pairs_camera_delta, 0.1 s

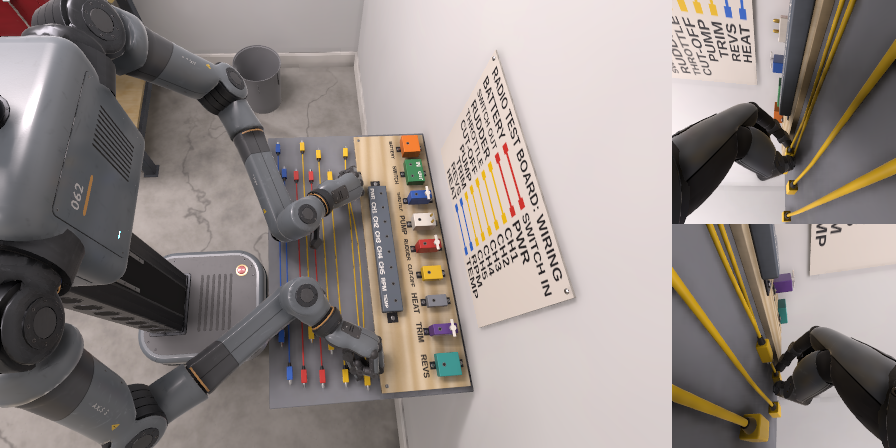R 63 311 777, 13 94 32, 97 -5 -25, 4, tips 15 32 124, 25 60 125, 6 44 75, -13 40 67. L 27 -111 950, 0 -46 89, -95 27 13, 2, tips 17 -33 123, 25 -60 125, 6 -44 74, -13 -40 67. Base. Camera 850, 5 -38 -92

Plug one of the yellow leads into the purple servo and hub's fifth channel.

R: position x=+1 y=+3 z=+3 rotation rx=+0.3 ry=+0.0 rz=+0.1 grip=-4 thumb thumb_x=+2 thumb_y=+6 thumb_z=+0 index index_x=+0 index_y=-3 index_z=+0 middle middle_x=+0 middle_y=+0 middle_z=+0 ring ring_x=+0 ring_y=+0 ring_z=+0 | L: position x=+1 y=+1 z=+2 rotation rx=+0.0 ry=-0.1 rz=+0.0 grip=-2 thumb thumb_x=+0 thumb_y=-4 thumb_z=+0 index index_x=+0 index_y=+6 index_z=-1 middle middle_x=+0 middle_y=+0 middle_z=+0 ring ring_x=+0 ring_y=+0 ring_z=+0 | base forward=+0 left=+0 turn_left=+0.0
